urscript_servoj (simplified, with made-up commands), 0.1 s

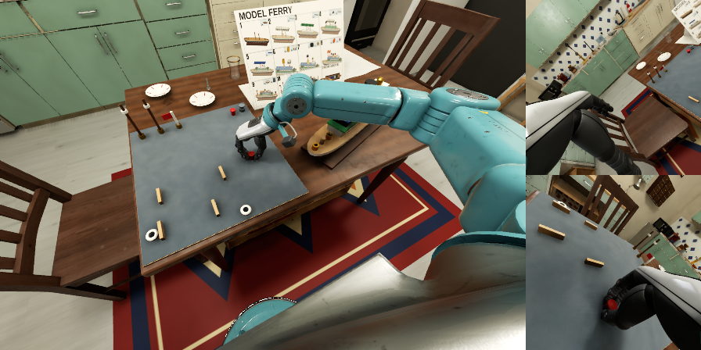R joints 83 52 -75 109 73 -54 4, 550 -162 24, 0 0 -100, 63 78 0, 11, tips 15 33 124, 24 59 126, 6 60 125. L joints 143 73 -66 107 98 -113 36, 417 380 400, 0 0 -100, -100 0 0, 96, tips 15 12 123, 21 -106 124, 4 -106 125. Torso joints 158. Base. Head -26 54. Camera 203 -32 439, 52 -25 -81, -43 -90 0
right: servoj([1.4531, 0.9157, -1.3164, 1.8946, 1.2827, -0.9394, 0.0694])
right: rq_move(225)
right: set_thumb([0.015, 0.033, 0.124])
right: set_index([0.024, 0.059, 0.126])
right: set_middle([0.006, 0.060, 0.125])
left: servoj([2.4920, 1.2744, -1.1509, 1.8743, 1.7019, -1.9699, 0.6264])
left: rq_move(0)
left: set_thumb([0.015, 0.012, 0.123])
left: set_index([0.021, -0.106, 0.124])
left: set_middle([0.004, -0.106, 0.125])
set_torso([0.158])
set_base([0.000, 0.000, 0.0000])
set_head([-0.4483, 0.9491])

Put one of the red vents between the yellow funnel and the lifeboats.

right: servoj([1.4531, 0.9156, -1.3164, 1.8973, 1.2810, -0.9403, 0.0722])
right: rq_move(244)
right: set_thumb([0.015, 0.034, 0.124])
right: set_index([0.024, 0.054, 0.125])
right: set_middle([0.006, 0.055, 0.125])
set_base([0.000, 0.000, 0.0003])
set_head([-0.4461, 0.9496])
